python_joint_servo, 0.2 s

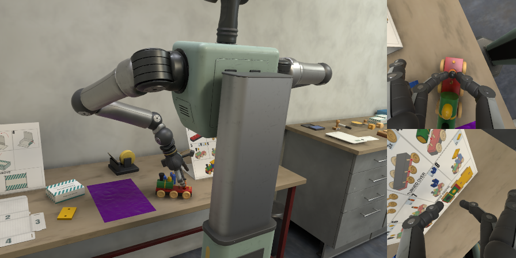R joints 97 84 -120 128 -62 -36 -95, 423 -439 191, 36 -21 -91, -72 -68 -13, 31, tips 0 -25 145, 23 102 129, 0 24 147, -23 103 129. L joints 65 26 -106 112 -48 -20 134, 322 -34 71, -10 -40 -91, -88 45 -10, 11, tips 0 17 145, 23 -90 139, 0 -12 146, -23 -93 137. Torso joints 866. Base. Camera -735 571 669, 82 -50 -28, -50 -86 7
right.servo_j([1.701, 1.473, -2.094, 2.238, -1.083, -0.633, -1.650])
right.gripper.move(0.031)
right.move_thumb(0.000, -0.025, 0.145)
right.move_index(0.023, 0.102, 0.129)
right.move_middle(0.000, 0.024, 0.147)
right.move_ring(-0.023, 0.103, 0.129)
left.servo_j([1.138, 0.461, -1.859, 1.946, -0.830, -0.352, 2.345])
left.gripper.move(0.011)
left.move_thumb(0.000, 0.017, 0.145)
left.move_index(0.023, -0.090, 0.139)
left.move_middle(0.000, -0.012, 0.146)
left.move_ring(-0.023, -0.093, 0.137)
torso.move(0.866)
base.move(0.000, 0.000, 0.000)

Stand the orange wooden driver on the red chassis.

right.move_thumb(0.000, -0.025, 0.144)
right.move_middle(0.000, 0.025, 0.147)
left.servo_j([1.129, 0.468, -1.861, 1.946, -0.812, -0.356, 2.326])
left.gripper.move(0.000)
left.move_thumb(0.000, 0.014, 0.144)
left.move_middle(0.000, -0.007, 0.144)
left.move_ring(-0.023, -0.095, 0.136)
